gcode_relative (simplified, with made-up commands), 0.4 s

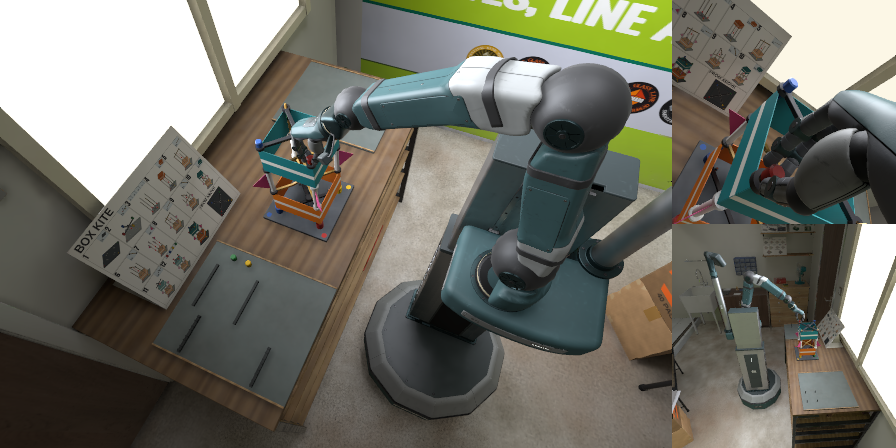R -37 -486 352, 0 0 -100, -23 -97 0, 9, tips 15 36 124, 24 59 126, 7 60 125. Base. Camera 454 -184 1076, -43 -22 -88, -40 92 -3

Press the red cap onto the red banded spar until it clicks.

G91 G1 X0.0 Y0.3 Z-6.5 A0.0 B0.0 C0.0 S0.0
